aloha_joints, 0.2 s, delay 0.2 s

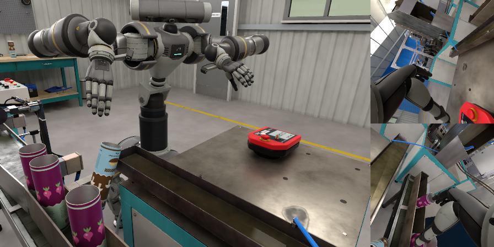R joints 104 106 -75 120 66 -77 41, 462 -535 347, -10 -14 -99, 88 -47 -2, 81, tips 13 -10 103, 18 89 104, 3 89 106, -11 89 102, -23 85 87. L joints 113 26 -96 132 24 -91 68, 569 -20 340, 55 17 -82, -74 55 -38, 81, tips 13 10 103, 18 -89 104, 3 -90 105, -11 -90 102, -24 -88 86. Torso joints 194. Camera 1017 -842 530, -62 70 -35, 74 67 2
[1.971, 0.459, -1.678, 2.306, 0.427, -1.580, 1.186, 1.00, 0.013, 0.010, 0.103, 0.018, -0.089, 0.104, 0.003, -0.090, 0.105, -0.011, -0.090, 0.102, -0.024, -0.088, 0.086, 1.821, 1.848, -1.314, 2.091, 1.144, -1.342, 0.714, 1.00, 0.013, -0.010, 0.103, 0.018, 0.089, 0.104, 0.003, 0.089, 0.106, -0.011, 0.089, 0.102, -0.023, 0.085, 0.087, 0.194]

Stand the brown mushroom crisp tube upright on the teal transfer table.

[1.961, 0.380, -1.840, 2.338, 0.142, -1.555, 1.105, 1.00, 0.013, 0.010, 0.103, 0.018, -0.089, 0.104, 0.003, -0.090, 0.105, -0.011, -0.090, 0.102, -0.024, -0.088, 0.086, 1.839, 1.922, -1.391, 2.173, 1.195, -1.233, 0.487, 1.00, 0.013, -0.011, 0.104, 0.018, 0.089, 0.104, 0.003, 0.089, 0.106, -0.011, 0.091, 0.102, -0.023, 0.087, 0.086, 0.195]
